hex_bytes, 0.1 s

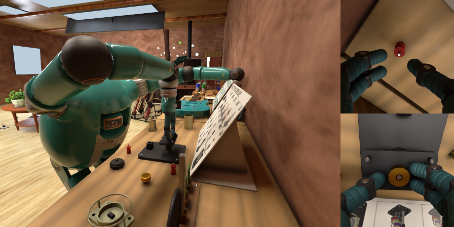R -6 240 597, 0 100 0, 12 0 99, 30, tips 0 -24 146, 12 23 146, -12 23 147. L 365 259 883, 7 100 3, -92 7 -38, 24, tips 0 21 146, 12 -20 147, -12 -21 146. Base. Camera 328, 0 26 97, 100 1 0

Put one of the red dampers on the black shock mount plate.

7FD7FF8077E97F3524C31800800800800800800800800800800800800800800800CDC800800800800800800800800800800800800
